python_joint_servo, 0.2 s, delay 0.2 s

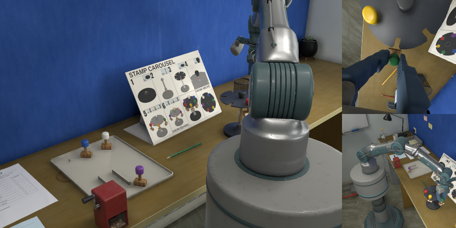R joints 44 63 59 0 59 39, 550 -501 175, -1 0 -100, 99 12 -1, 24. Torso joints 260. Base. Camera -465 636 755, 74 -52 -43, -58 -81 -1
arm.servo_j([0.765, 1.094, 1.022, -0.005, 1.028, 0.686])
arm.gripper.move(0.024)
torso.move(0.260)
base.move(0.000, 0.000, 0.000)

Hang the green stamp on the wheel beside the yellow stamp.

arm.servo_j([0.763, 1.089, 1.032, -0.005, 1.024, 0.688])
arm.gripper.move(0.000)
